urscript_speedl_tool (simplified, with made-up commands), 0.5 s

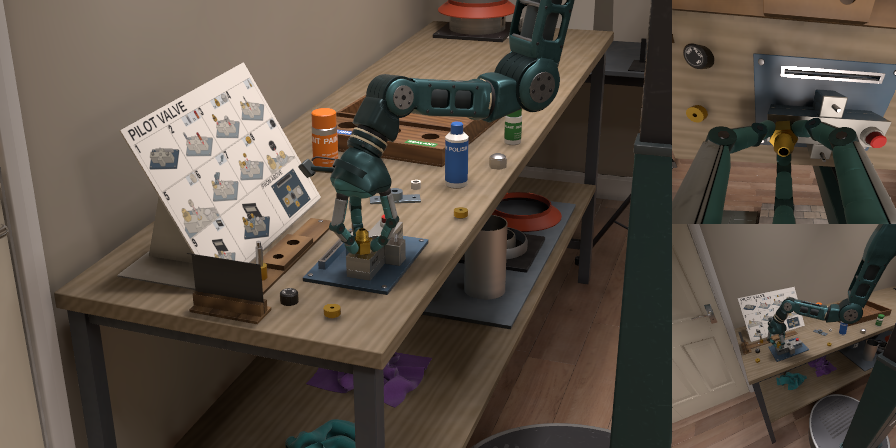R 18 720 1558, 0 100 0, 75 0 66, 23, tips 0 -20 152, 17 10 151, -17 10 152. Base. Camera 1636, -1 40 91, 100 3 0

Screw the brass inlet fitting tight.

speedl(in_tool([0.000, 0.000, -0.001, 0.00, -0.01, 0.01]), a=5)
rq_move(240)
set_thumb([0.000, -0.020, 0.009])
set_index([0.023, 0.013, 0.012])
set_middle([-0.023, 0.013, 0.014])
set_base([0.000, 0.000, 0.000])
